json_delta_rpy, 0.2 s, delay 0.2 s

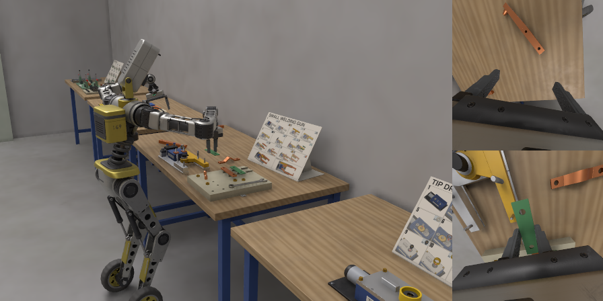R 376 -277 961, 1 0 -100, 99 -14 1, 29. L 434 383 1060, 19 -17 -97, -76 60 -26, 110. Base. Camera -924 -2087 1664, 58 76 -30, 79 -61 0

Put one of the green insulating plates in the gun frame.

{"right": {"position": {"x": -7.4, "y": 18.7, "z": -3.7}, "rotation": {"roll": 0.1, "pitch": 0.3, "yaw": 0.4}, "grip": 0.00}}
